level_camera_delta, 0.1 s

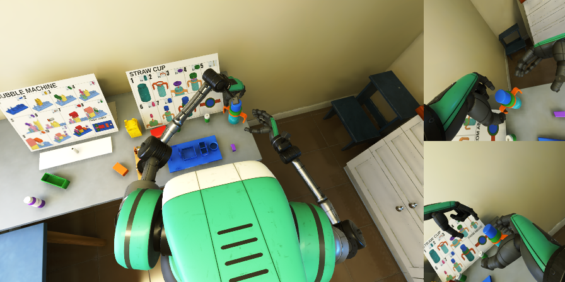R 173 866 523, -88 24 40, 41 1 91, 81, tips 15 -1 124, 21 95 125, 4 95 125, -13 95 122, -27 93 108. L 97 822 601, -1 100 3, -79 1 -61, 41, tips 15 -9 124, 15 -85 125, 7 -44 74, -10 -40 66, -22 -40 59. Base. Camera 1849, 0 90 44, 100 0 0

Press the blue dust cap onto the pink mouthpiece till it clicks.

R500500500500500500501t500500500i500500500m500500500r500500500l499503499 L489484481499500500501t500500500i500500500m500500500r500500499l501501501 B500500500
